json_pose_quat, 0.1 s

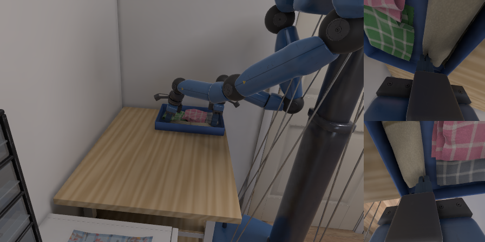R 275 -282 34, 9 -2 -100, -8 -100 1, 2. L 515 -297 32, 24 -27 -93, 11 96 -25, 2. Base. Camera 480 828 583, -3 -90 -44, -100 0 6
{"right": {"position": [0.275, -0.282, 0.034], "rotation": [0.008, 0.998, -0.038, 0.045], "gripper": 0.002}, "left": {"position": [0.515, -0.297, 0.032], "rotation": [0.127, 0.037, 0.982, -0.133], "gripper": 0.002}, "base": [0.000, 0.000, 0.000]}

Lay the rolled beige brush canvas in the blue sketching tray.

{"right": {"position": [0.275, -0.282, 0.033], "rotation": [0.007, 0.998, -0.038, 0.041], "gripper": 0.012}, "left": {"rotation": [0.127, 0.038, 0.982, -0.133], "gripper": 0.017}}
